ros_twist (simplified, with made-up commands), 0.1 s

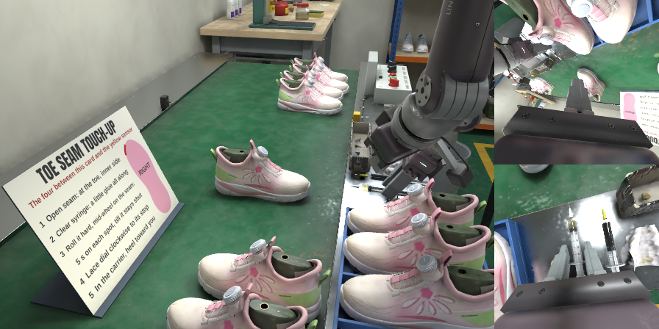R 317 8 18, 48 -12 -87, -22 -98 1, 30. L 397 218 185, 17 -64 -75, 85 49 -22, 0. Base. Camera 545 876 512, 9 -88 -46, -99 -11 0

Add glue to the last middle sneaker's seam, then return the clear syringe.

right_twist: {linear: {x: 0.000, y: -0.001, z: 0.006}, angular: {x: 0.00, y: 0.00, z: 0.00}}
right_gripper: {position: 0.000}
left_twist: {linear: {x: 0.000, y: 0.000, z: 0.000}, angular: {x: 0.00, y: 0.00, z: 0.00}}
left_gripper: {position: 0.000}
cmd_vel: {linear: {x: 0.000, y: 0.000}, angular: {z: 0.00}}
